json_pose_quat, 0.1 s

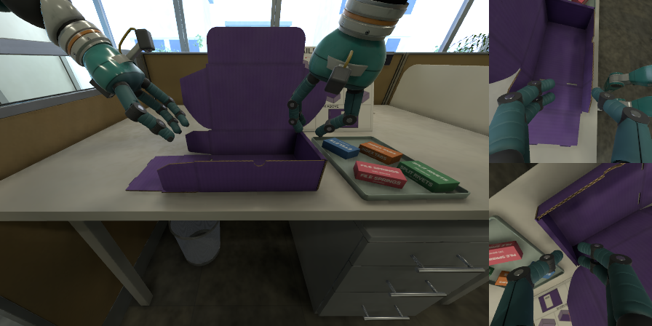R 496 -129 117, 37 8 -92, 38 89 23, 22, tips 0 -20 145, 12 19 147, -12 19 146. L 488 133 116, -4 -64 -77, -99 -8 12, 55, tips 0 41 145, 12 -31 146, -12 -31 146. Base. Head 0 32. Camera 190 0 223, 85 0 -53, 0 -100 0
{"right": {"position": [0.496, -0.129, 0.117], "rotation": [0.175, 0.215, 0.957, 0.082], "gripper": 0.022, "thumb": [0.000, -0.020, 0.145], "index": [0.012, 0.019, 0.147], "middle": [-0.012, 0.019, 0.146]}, "left": {"position": [0.488, 0.133, 0.116], "rotation": [0.269, 0.705, -0.623, 0.206], "gripper": 0.055, "thumb": [0.000, 0.041, 0.145], "index": [0.012, -0.031, 0.146], "middle": [-0.012, -0.031, 0.146]}, "base": [0.000, 0.000, 0.000], "head": [-0.001, 0.559]}

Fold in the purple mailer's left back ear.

{"right": {"position": [0.483, -0.122, 0.121], "rotation": [0.099, 0.325, 0.935, 0.102], "middle": [-0.012, 0.018, 0.146]}, "left": {"position": [0.529, 0.160, 0.107], "rotation": [0.317, 0.705, -0.586, 0.244], "gripper": 0.051, "thumb": [0.000, 0.034, 0.145], "index": [0.012, -0.032, 0.146], "middle": [-0.012, -0.033, 0.146]}}
